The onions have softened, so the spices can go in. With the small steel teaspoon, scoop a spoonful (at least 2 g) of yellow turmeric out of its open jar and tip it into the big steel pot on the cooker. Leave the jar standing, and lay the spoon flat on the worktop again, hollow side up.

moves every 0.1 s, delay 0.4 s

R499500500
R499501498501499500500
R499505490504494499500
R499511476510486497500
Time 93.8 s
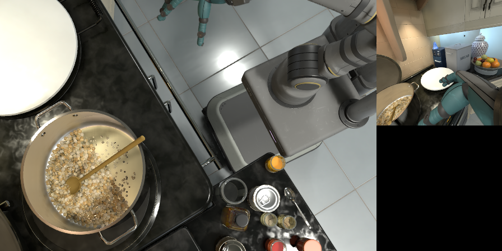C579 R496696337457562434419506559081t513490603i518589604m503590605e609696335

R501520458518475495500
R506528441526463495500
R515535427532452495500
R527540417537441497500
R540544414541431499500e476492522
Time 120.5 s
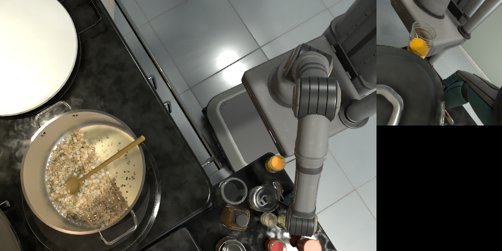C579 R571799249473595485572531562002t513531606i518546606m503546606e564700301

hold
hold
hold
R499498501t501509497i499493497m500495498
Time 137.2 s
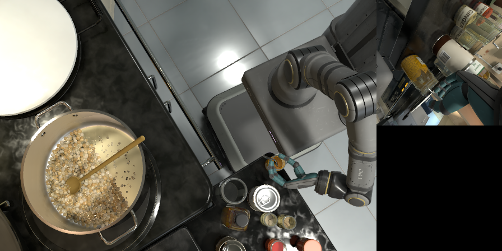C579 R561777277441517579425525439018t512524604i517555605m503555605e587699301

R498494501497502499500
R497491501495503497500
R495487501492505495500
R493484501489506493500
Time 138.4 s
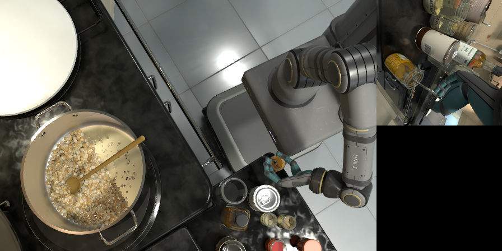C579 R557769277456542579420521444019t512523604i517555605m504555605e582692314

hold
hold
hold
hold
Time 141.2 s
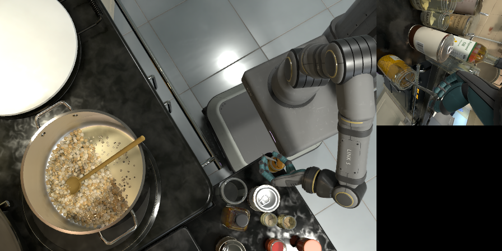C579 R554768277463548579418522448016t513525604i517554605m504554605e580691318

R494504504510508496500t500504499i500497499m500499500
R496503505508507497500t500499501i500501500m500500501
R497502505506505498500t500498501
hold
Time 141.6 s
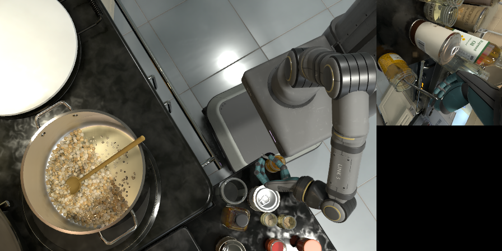C579 R552769276473539588414532460013t513527604i517552605m504553605e580694311

hold
hold
hold
hold
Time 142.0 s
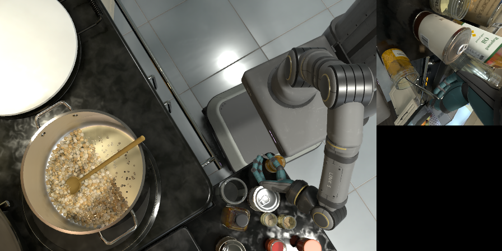C579 R551770277481531593413539470013t513527604i517553605m504553606e579696306

hold
hold
hold
hold
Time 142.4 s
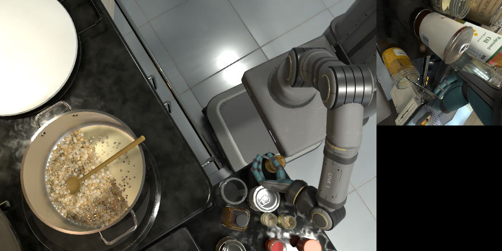C579 R551770278482531593413539470014t513526605i517553605m504553606e579696305

hold
R499500501500501499500t500501500m500499500
R498500501501502499500t500505500i500495500m500494500
R498500501502504499500
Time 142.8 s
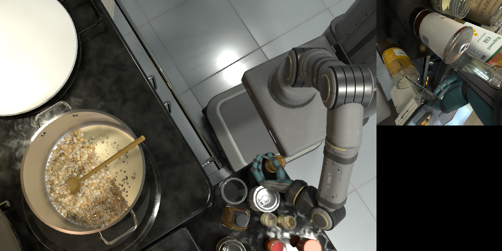C579 R551770278482531593413539470014t513526605i517553605m504553606e579696305

R498500501t500505500i500495500m500494500
R498500501t500505500i500495500m500494500
Rt500505500i500495500m500494500
Ri500494500m500498499
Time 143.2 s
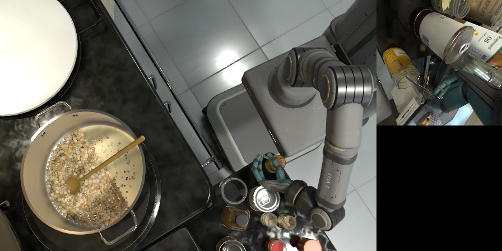C579 R551770278483531594413540471009t513529605i517551605m504550606e578696305

Rt500505498i500497499m500497498
Rt501513494i500494496m500495496
Rt502520491i499490494m500493496
Rt502520491i499489495m500493496
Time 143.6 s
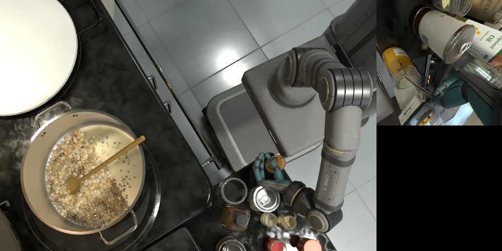C579 R551770278486529594412540474000t513532605i517546606m504545607e578697304

Ri499489495m500492496
hold
hold
hold
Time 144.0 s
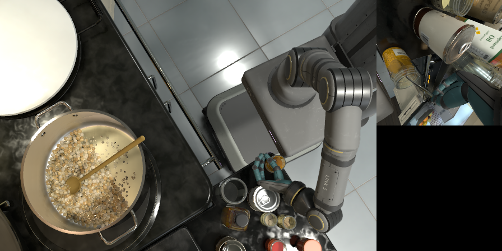C579 R551770278486529594412540474000t513534604i517544604m503544605e578697304

hold
hold
hold
hold
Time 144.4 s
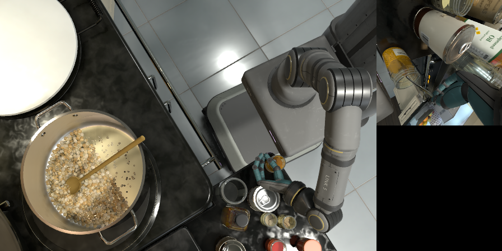C579 R551770278486529594412540474000t512534604i517544605m502544605e578697304

hold
hold
hold
hold
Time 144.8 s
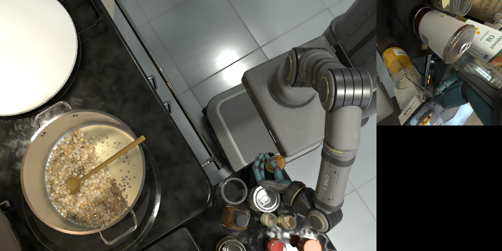C579 R551770278486529594412540474000t512534604i517544605m502544605e578697304

hold
hold
hold
hold
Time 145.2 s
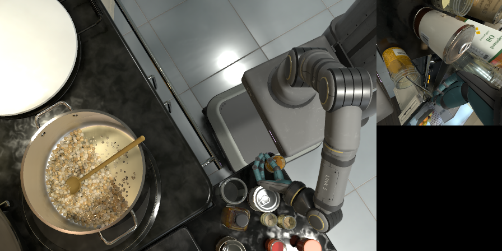C579 R551770278486529594412540474000t512534604i517544605m502544605e578697304

hold
hold
hold
hold
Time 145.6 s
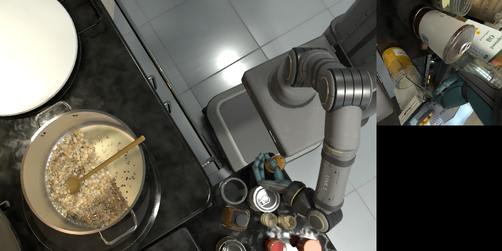C579 R551770278486529594412540474000t512534604i517544605m502544605e578697304

hold
hold
hold
hold
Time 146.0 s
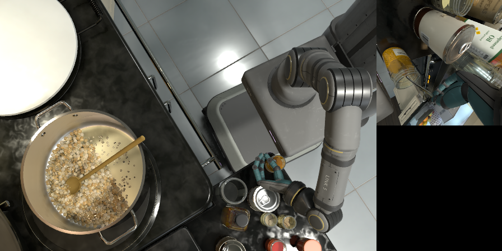C579 R551770278486529594412540474000t512534604i517544605m502544605e578697304

hold
hold
hold
hold
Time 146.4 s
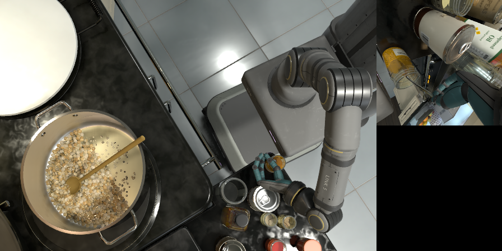C579 R551770278486529594412540474000t512534604i517544605m502544605e578697304

hold
hold
hold
hold
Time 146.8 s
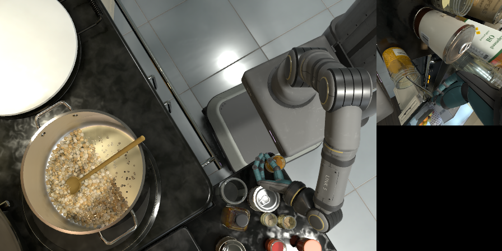C579 R551770278486529594412540474000t512534604i517544605m502544605e578697304

hold
hold
hold
hold
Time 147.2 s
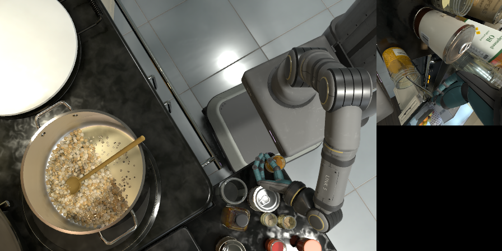C579 R551770278486529594412540474000t512534604i517544605m502544605e578697304

Rt502519491m502491495
hold
hold
Rm500492496
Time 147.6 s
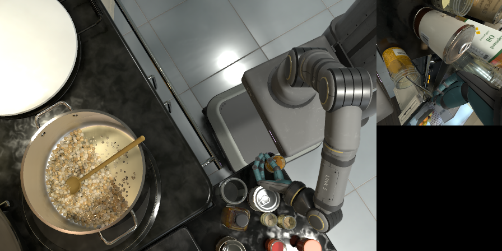C579 R551770278486529594412540474000t512534604i517544605m502544605e578697304

hold
hold
hold
hold
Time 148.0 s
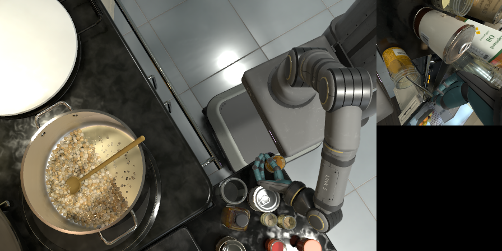C579 R551770278486529594412540474000t512535604i517544605m504544605e578697304

hold
hold
hold
Rm502491495
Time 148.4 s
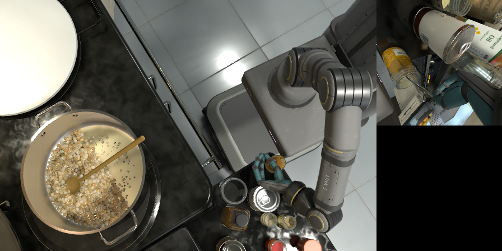C579 R551770278486529594412540474000t512535604i517544605m502544605e578697304

hold
hold
Rm500492496
hold
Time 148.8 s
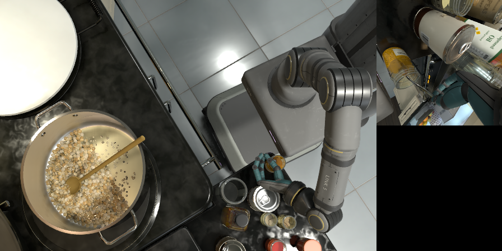C579 R551770278486529594412540474000t512535604i517544605m502544605e578697304

R499500500500499500500
R500499499501497501500
R502499497501494503500
R504498496501490505500
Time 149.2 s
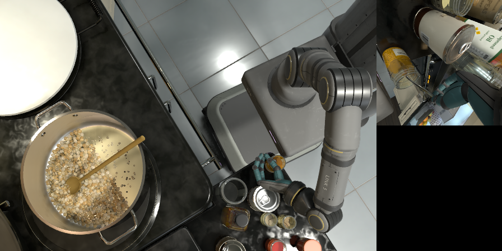C579 R551770278486529594412540474000t512535604i517544605m504544605e578697304

R505498494501487506500
R506498494501485506500
R506498494502484507500
R507498494502484507500
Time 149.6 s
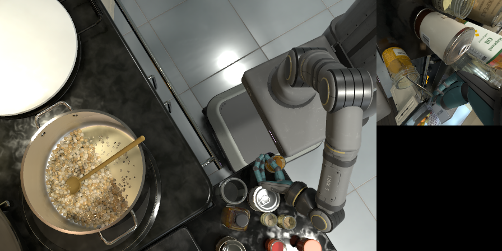C579 R551770277481528594413539471000t512535604i517544605m503544605e579697304

R507498494502484507500
R508498495501484507500
R508499495501484507500
R508499496501484507500m501491495
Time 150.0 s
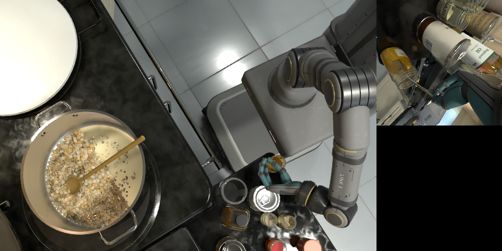C579 R553769275463524590416533456000t512535604i517544605m503544605e581697304

R508499496502484507500
R508500497502484507500
R508500497502484507500
R508502497502483506500
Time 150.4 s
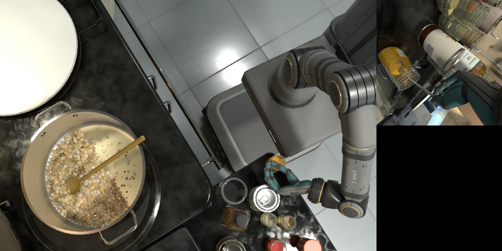C579 R555769272445519581423527442000t512535604i517544605m503544605e583697305

R508503497502483506500
R508505498503484505500
R507507497505485504500
R506507496507485502500
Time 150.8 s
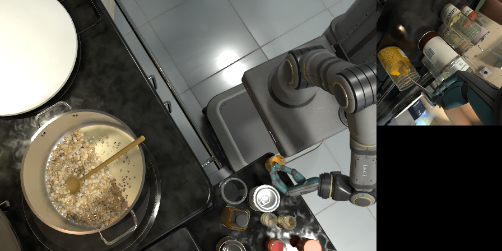C579 R558769271431513571432523430000t512534604i517544605m502544605e586697305

R504505496510486500500
R503502495511487498500
R503500495513488497500
R503498494513489497500i499490496m502490495
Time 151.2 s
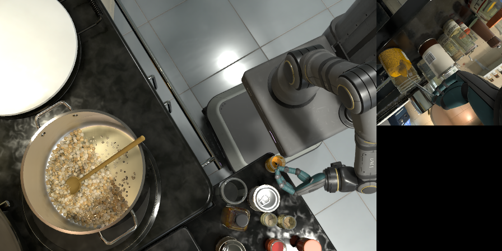C579 R561770269417505555447523418000t512534604i517544605m502544605e588697305

R503497494513489498500
R502496492513488499500
R502496492513488499500
R503496491513488499500
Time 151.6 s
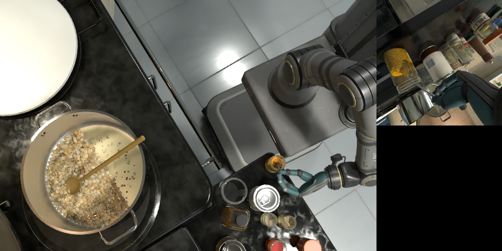C579 R562771267409500542461535415000t512535604i517544605m502544605e588696307

R503497491513489499500
R504498491514490499500
R503498491514490499500
R504498492514490499500t501519492i501489495
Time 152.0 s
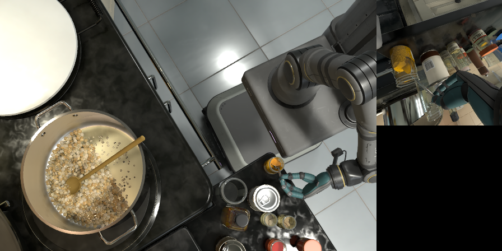C579 R563770263404496528473549417000t512535604i516544605m501543605e587695310

R503499492514490498500
R503499492515491497500
R502498493515492496500
R501498493515492496500
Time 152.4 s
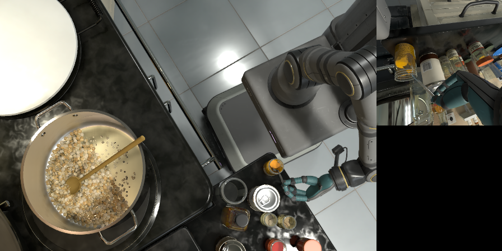C579 R565769260401493516484562423000t513535604i515545605m501542605e587694312

R501498494515493495500
R501498494515493494500t500519491i500488494
R501498495515494493500
R500498495515494493500
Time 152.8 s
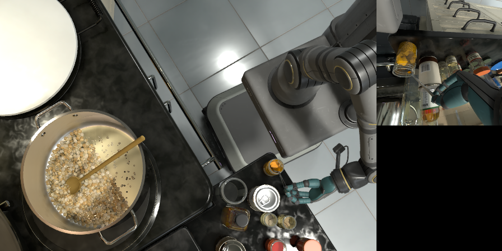C579 R566769256400495504493575434000t513535604i516545605m501542605e585693315

R500499496515495493500
R500499496516496494500
R501501497516496495500
R501502497517497496500t499518492m503493496
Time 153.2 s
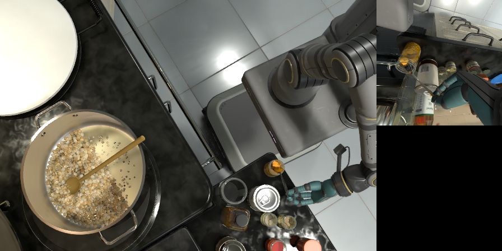C579 R567768254400502496504586448000t512535604i516545605m501542605e584691318

R501504497517497497500
R500504497517497498500
R500506498517498499500m500496498
R500507499517498500500
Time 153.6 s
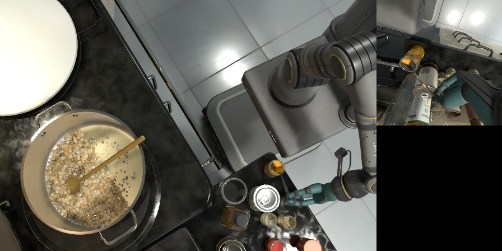C579 R567769253401510491512593466000t513535604i516545605m502542604e583691319

R501509500517499501500
R500509500517499502500
R500508501515499502500
R499506501511499501500
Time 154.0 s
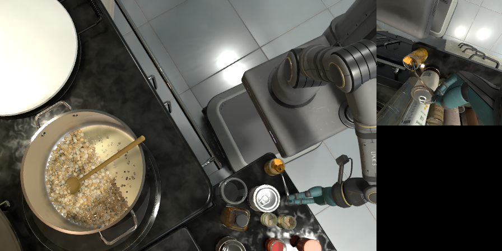C579 R568771251401514491515598486000t513535604i516545605m504542605e583692315

R499504501507499501500
R499502501504500501500
Rt498518491
hold
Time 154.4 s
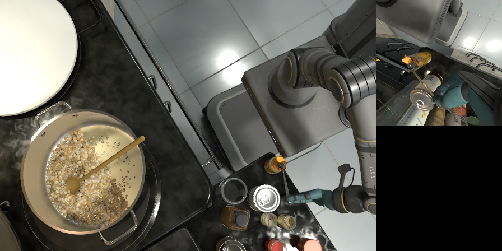C579 R568774251401513492513599505000t513535604i516545605m504543605e583695308

hold
hold
hold
hold
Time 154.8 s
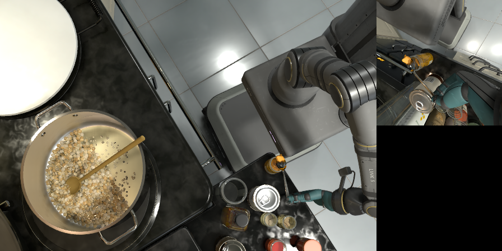C579 R568775251401513493512599510000t512535604i516545605m504543605e584696306

hold
hold
hold
hold
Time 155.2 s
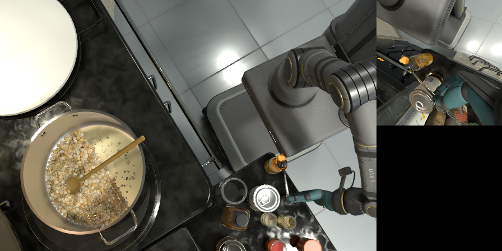C579 R568775251401513493512599510000t512535604i516545605m504543605e584696306

hold
R498497501497500500500
R498495500494500500500
R498492500490500500500
